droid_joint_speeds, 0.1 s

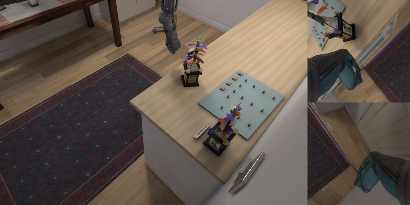R joints 16 77 -115 86 -29 -24 104, -20 -580 895, -51 -37 -78, 79 16 -59, 0, tips 18 37 106, 19 50 107, 7 45 63, -11 43 55. L joints -47 71 -40 86 -20 -23 86, -34 579 890, -51 31 -80, -85 -3 53, 0, tips 17 -39 105, 20 -48 106, 7 -45 63, -10 -43 56. Torso joints 687. Base. Camera 601 -175 1612, -44 44 -79, 69 72 1

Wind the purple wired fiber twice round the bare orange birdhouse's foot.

[0.02, -0.01, -0.01, 0.08, 0.10, -0.07, -0.10, 1.00, 0.000, 0.000, 0.000, 0.000, 0.000, 0.000, 0.000, 0.000, 0.000, 0.000, 0.000, 0.000, 0.00, 0.00, 0.00, 0.00, 0.00, 0.00, 0.00, 1.00, 0.000, 0.000, 0.000, 0.000, 0.000, 0.000, 0.000, 0.000, 0.000, 0.000, 0.000, 0.000, 0.000, 0.000, 0.000, 0.00]
